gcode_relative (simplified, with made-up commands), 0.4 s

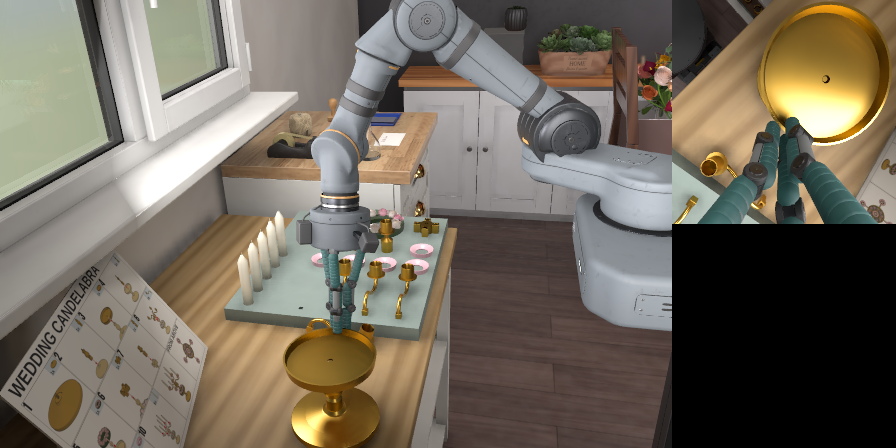R 528 104 142, -1 26 -96, 2 96 26, 8. Camera 263 933 746, 27 -86 -43, -96 -27 -7

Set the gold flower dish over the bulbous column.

G91 G1 X-0.7 Y0.3 Z-9.0 A0.0 B0.0 C0.0 S0.3
